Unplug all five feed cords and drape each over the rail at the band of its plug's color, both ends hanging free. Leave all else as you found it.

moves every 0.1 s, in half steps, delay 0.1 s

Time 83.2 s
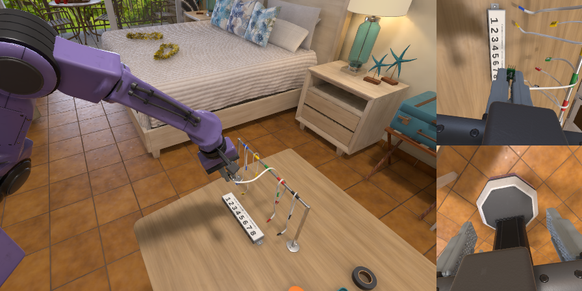C539 R446636247500600500485500401094e411532188 L510634374532593518588463529009e436530333

L556598527507520503500
L561576532506518501500
L555554531504514501500
L535528521
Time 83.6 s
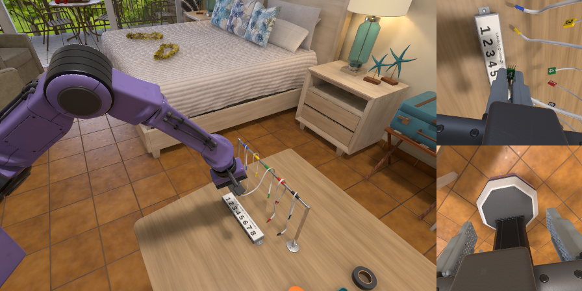C539 R446636247500600500485500401094e411532188 L519653379532593518592465516009e448544340

L517510509502504498500
hold
hold
hold
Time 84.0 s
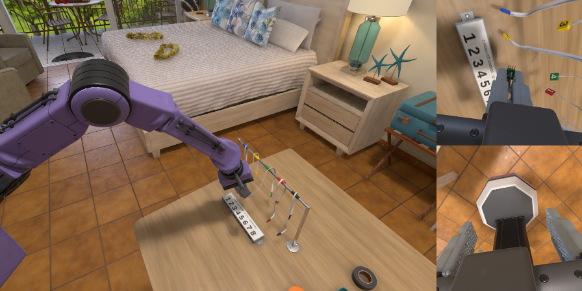C539 R446636247500600500485500401094e411532188 L523657381533593518593465512009e451549343

hold
hold
L478492498502506500514
L452484493506514503525
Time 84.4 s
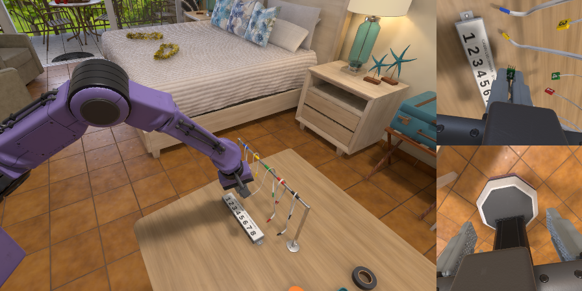C539 R446636247500600500485500401094e411532188 L523657381533593518593465512009e451548343

L419476489507522505500
L399470487509528506534
L385468485511532506500
L383468484511532508530
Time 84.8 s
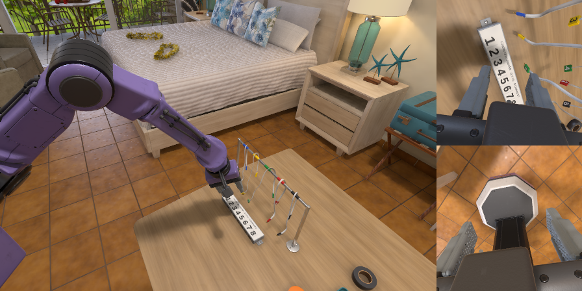C539 R446636247500600500485500401094e411532188 L511653380533593518594466499064e444539344

L395470486511530508500
L415476488509524506500
L446486494505516505500
hold
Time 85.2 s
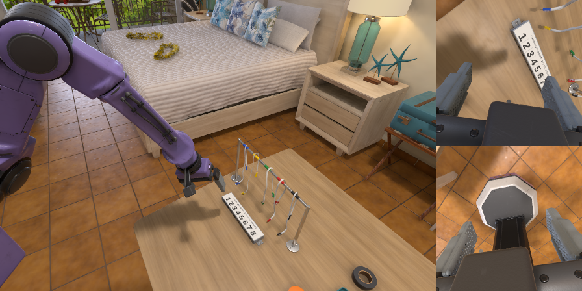C539 R446636247500600500485500401094e411532188 L494648377533593518593470481094e431528345

hold
hold
hold
hold
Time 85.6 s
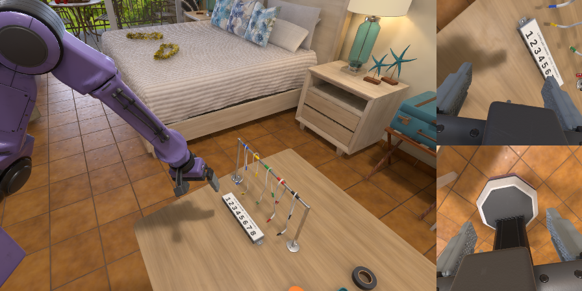C539 R446636247500600500485500401094e411532188 L489647377533593518593472476094e429526345

hold
hold
hold
hold
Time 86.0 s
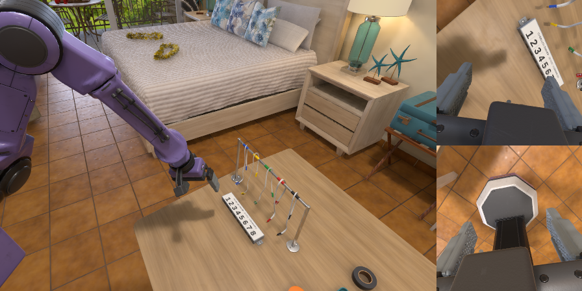C539 R446636247500600500485500401094e411532188 L489647377533593518593472476094e429526345

hold
hold
hold
hold
